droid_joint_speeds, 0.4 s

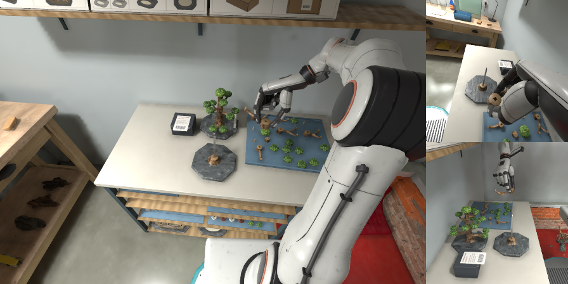R joints 20 20 89 7 102 -115, 555 -25 292, -30 14 -94, 48 88 -2, 17, tips 21 38 176, 21 90 178, 9 64 89, -14 61 80, -31 59 73. Torso joints 573. Base. Camera 19 158 786, 65 2 -76, 3 -100 0

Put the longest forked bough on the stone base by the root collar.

[-0.63, 0.01, 0.01, -0.34, 0.38, -0.60, 0.98, 0.000, 0.000, 0.000, 0.000, 0.000, 0.000, 0.000, 0.000, 0.000, 0.000, 0.000, 0.000, 0.000, 0.000, 0.000, 0.000, 0.000, 0.000, 0.000]
